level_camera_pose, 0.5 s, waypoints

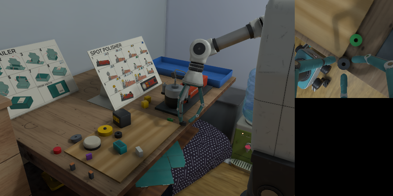R 156 518 874, -19 95 -25, 56 32 77, 40, tips 0 -27 200, 23 13 200, -22 13 200. Base. Camera 1297, 0 44 90, 100 0 0
R539630469481595475556532577040t500500500i500500500m500500500 B500500500

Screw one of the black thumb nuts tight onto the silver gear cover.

R538632468481595475556532577035t500504500i497499500m503498500
